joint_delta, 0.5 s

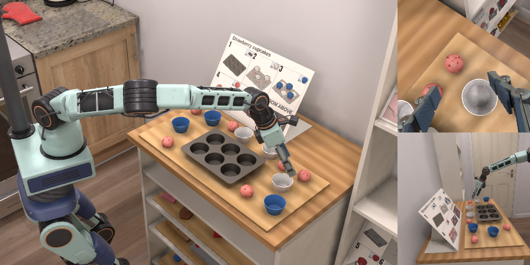R joints 60 64 59 74 -67 47 -152, 680 -336 108, 42 -16 -89, -35 -94 0, 83. Torso joints 390. Camera -115 -1353 1180, 34 72 -60, 90 -43 -1

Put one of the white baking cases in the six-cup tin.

R538491487555490462512500
